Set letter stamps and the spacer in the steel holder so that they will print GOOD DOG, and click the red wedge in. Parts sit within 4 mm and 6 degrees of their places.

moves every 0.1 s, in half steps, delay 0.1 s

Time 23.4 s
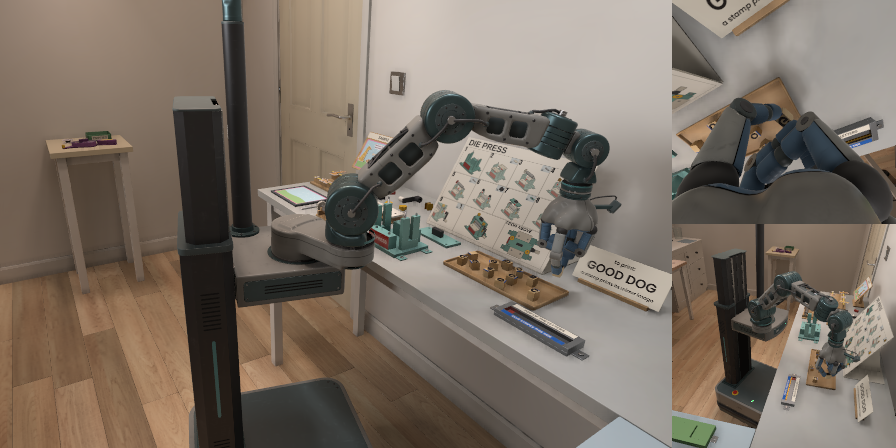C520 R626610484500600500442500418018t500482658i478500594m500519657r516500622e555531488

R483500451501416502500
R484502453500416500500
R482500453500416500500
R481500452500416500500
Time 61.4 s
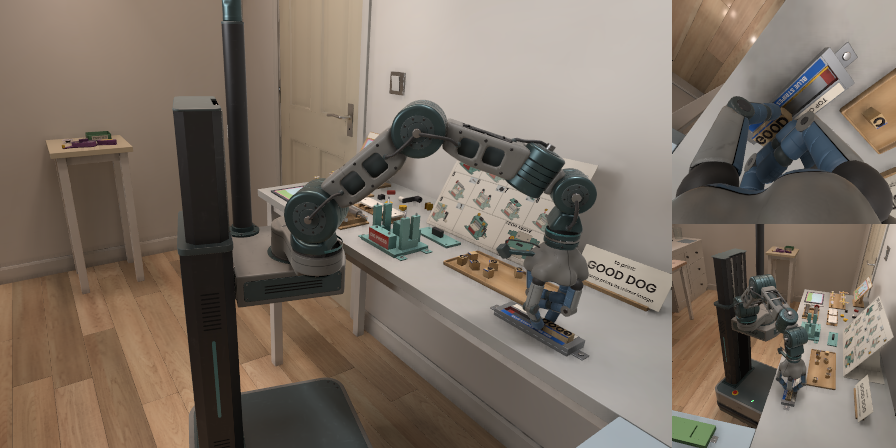C520 R605622449501600500584500554018t500481657i477500594m500518658r516500622e539534467

Rt500495499m500505500
Rt500493499m500506500
Rt500497499m500503500
Rt500501501m500501500
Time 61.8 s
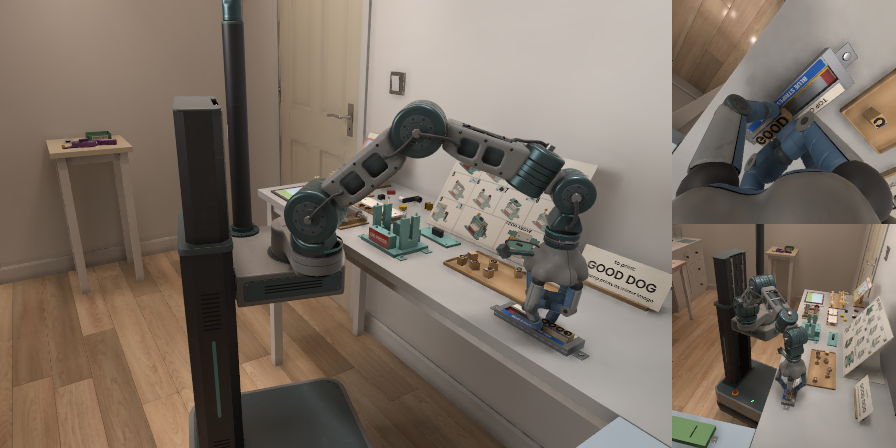C520 R605622449501600500584500554027t500476656i477500594m500522658r516500622e539534467

Rm500499500
hold
hold
Rm500499500
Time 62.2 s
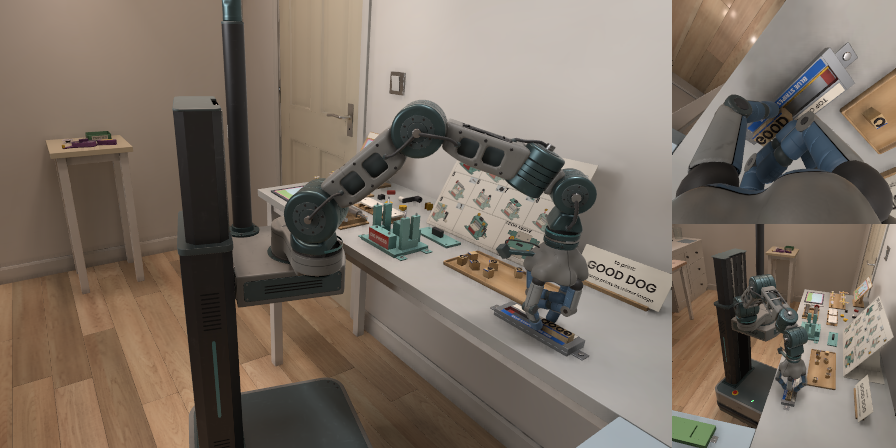C520 R605622449501600500584500554026t500477657i477500594m500522658r516500622e539534467

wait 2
R500484500
R501466502
R499448509500496500500e491488506
R497442520501490502500e485486510
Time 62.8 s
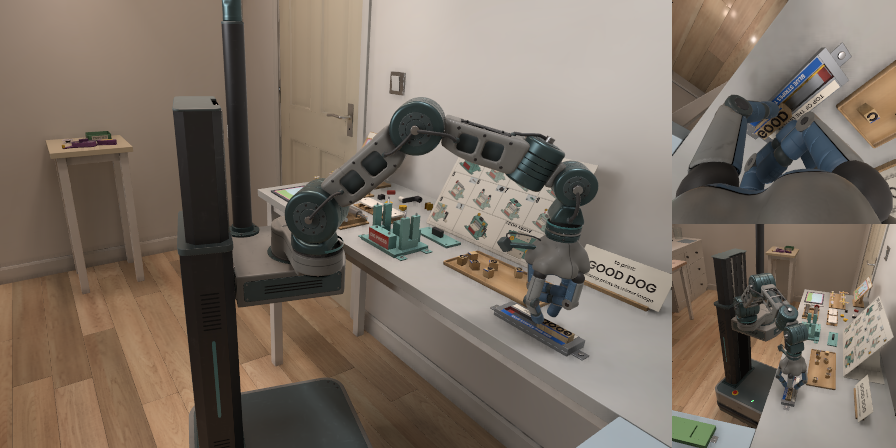C520 R605617449501600500584500554026t500477657i477500594m500522658r516500622e538533467

R493456543500480500500e484482519
R490482568500470500500e480484527
R491496587500462500500
R490498594501456502500
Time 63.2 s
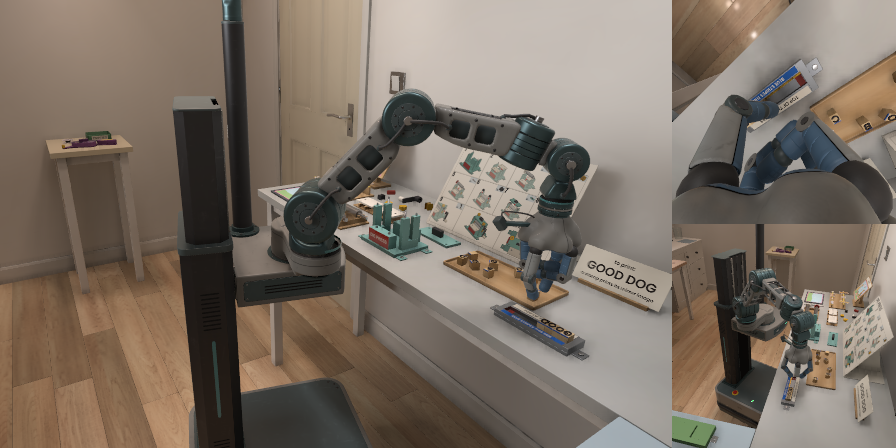C520 R604610460501600500574500568026t500477657i477500594m500522658r516500622e534529471

R489500597501456502500
R489500599500456500500
R489500599500456500500
R489500599501454502500
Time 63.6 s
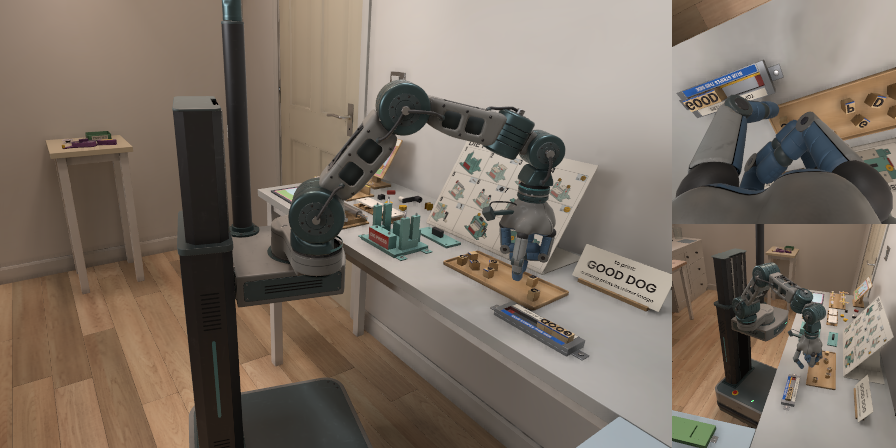C520 R601610481501600500548500588026t500477657i477500594m500522658r516500622e531526479

R489500597501454502500
R489500597500456500500
R489500597500456500500
R489500597500456500500e503506535
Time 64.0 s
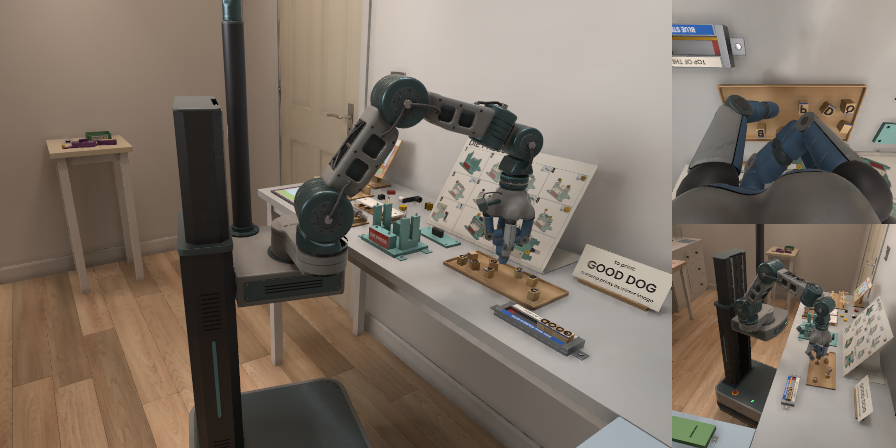C520 R599610502500600499516501599026t500477657i477500594m500522658r516500622e531524487

R489500599503456501500
R488500595503456501500
R491500592500458500500
R491504581500464500500
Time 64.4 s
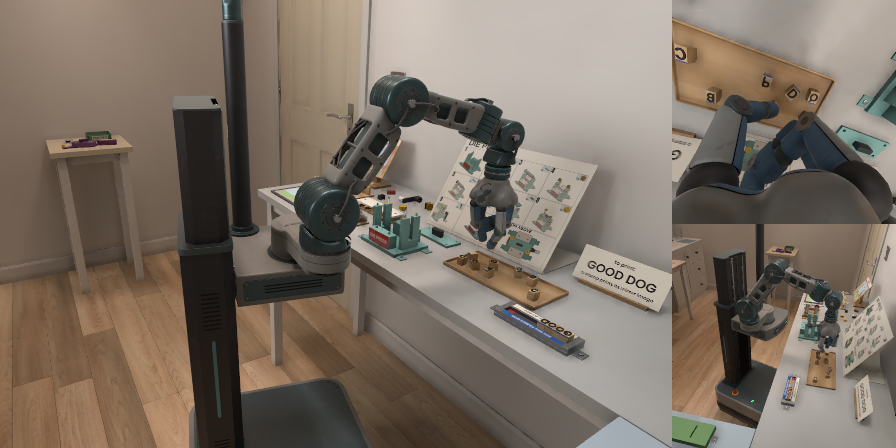C520 R596610523500600500483500599026t500477657i477500594m500522658r516500622e532525495

R493516559500474500500
R498528537502484499500
R498526518502492499500
R500516504
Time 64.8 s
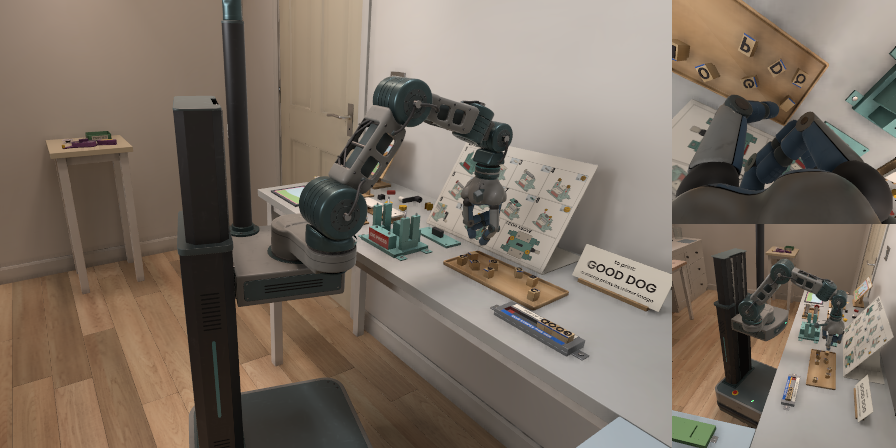C520 R595614534500600500466500594026t500477657i477500594m500522658r516500622e535526501

R500506500500500500500
hold
R500500500
hold
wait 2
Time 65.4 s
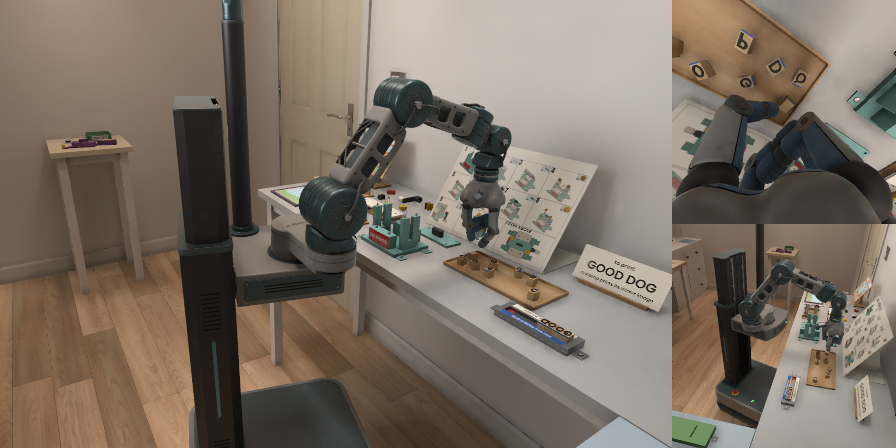C520 R595615534500600500466500594026t500477657i477500594m500522658r516500622e535526502

hold
R494514496
R489528494
R489536494
R495534498
